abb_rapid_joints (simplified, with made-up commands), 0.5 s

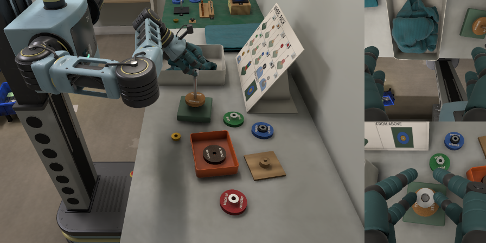R joints 91 24 -87 121 -133 97 4, 481 -16 201, 71 -1 -71, -1 -100 0, 18, tips 19 -17 131, 19 17 131, -19 19 131, -19 -19 131. L joints 147 33 -127 75 -47 103 -59, 479 233 397, 0 0 -100, 0 -100 0, 112, tips 19 66 131, 19 -66 131, -19 -66 131, -19 66 131. Torso joints 650. Base. Camera 456 -877 716, -3 75 -66, 100 1 -3
T_ROB_R: MoveAbsJ [91.1,23.6,-87.2,120.8,-132.6,97.1,3.8], v10, fine, tool0;
T_ROB_R: g_MoveTo 18.2;
T_ROB_R: Set_thumb [18.6,-17.1,131.1];
T_ROB_R: Set_index [18.6,17.2,131.0];
T_ROB_R: Set_middle [-18.6,18.6,131.3];
T_ROB_R: Set_ring [-18.6,-19.0,131.4];
T_ROB_L: MoveAbsJ [147.3,32.9,-127.0,75.0,-46.6,102.8,-58.7], v10, fine, tool0;
T_ROB_L: g_MoveTo 111.7;
T_ROB_L: Set_thumb [18.6,66.1,131.0];
T_ROB_L: Set_index [18.6,-66.1,131.1];
T_ROB_L: Set_middle [-18.6,-66.1,131.1];
T_ROB_L: Set_ring [-18.6,66.1,131.0];
Set_torso [649.6];
Set_base [0.0,0.0,0.0];

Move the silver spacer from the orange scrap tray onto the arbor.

T_ROB_R: MoveAbsJ [90.0,23.8,-88.6,121.0,-134.3,96.3,4.6], v30, fine, tool0;
T_ROB_R: g_MoveTo 18.3;
T_ROB_R: Set_thumb [18.6,-17.3,131.1];
T_ROB_R: Set_index [18.6,17.5,131.1];
T_ROB_R: Set_middle [-18.6,3.6,126.3];
T_ROB_R: Set_ring [-18.6,-2.8,126.4];
Set_base [-0.1,-0.1,0.0];
